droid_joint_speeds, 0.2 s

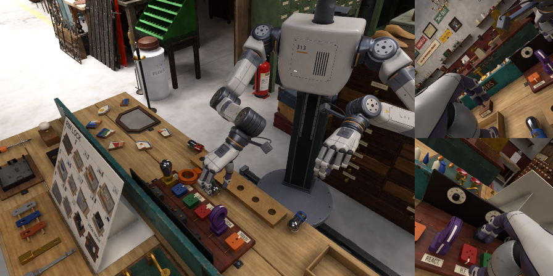R joints 60 8 -47 73 2 -90 64, 734 -105 128, 21 -5 -98, 86 -47 21, 45, tips 15 16 125, 24 76 126, 6 76 125, -10 41 66, -22 39 59. L joints 48 49 -46 123 22 -66 47, 598 170 193, 50 -5 -87, -84 22 -50, 45, tips 15 -17 124, 24 -77 126, 7 -77 125, -10 -40 66, -22 -39 59. Torso joints 705. Base. Camera 1260 206 794, -67 -42 -61, -49 87 -6

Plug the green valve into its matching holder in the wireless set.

[-0.30, 0.35, 0.12, 0.64, 0.21, -0.49, 0.18, 0.76, 0.003, 0.059, -0.010, -0.003, -0.032, -0.007, 0.000, -0.030, -0.010, 0.000, 0.000, 0.000, 0.000, 0.000, 0.000, -0.01, 0.01, 0.00, 0.00, -0.01, 0.01, 0.00, 0.53, 0.000, 0.000, 0.000, 0.000, 0.000, 0.000, 0.000, 0.000, 0.000, 0.000, 0.000, 0.000, 0.000, 0.000, 0.000, 0.003, 0.000, 0.000, 0.00]
